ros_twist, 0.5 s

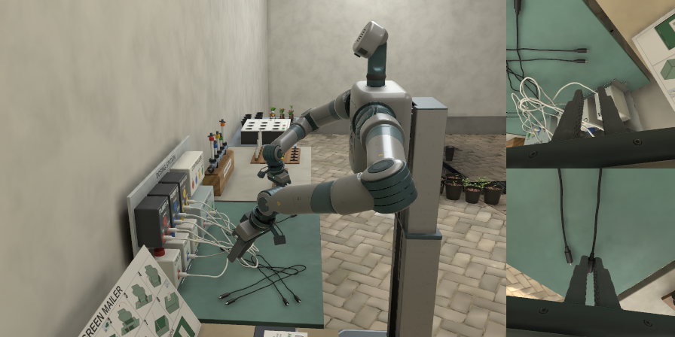R 380 -349 52, -20 -14 -97, 56 -83 0, 11. L 495 403 195, 47 -34 -81, 58 82 0, 25. Base. Camera 288 1671 887, 11 -94 -31, -99 -11 -3

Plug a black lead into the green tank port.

right_twist: {linear: {x: 0.091, y: 0.030, z: 0.007}, angular: {x: 0.00, y: -0.01, z: -1.37}}
right_gripper: {position: 0.000}
left_twist: {linear: {x: 0.000, y: 0.000, z: 0.000}, angular: {x: 0.00, y: 0.00, z: 0.00}}
left_gripper: {position: 0.025}
cmd_vel: {linear: {x: 0.000, y: 0.000}, angular: {z: 0.000}}
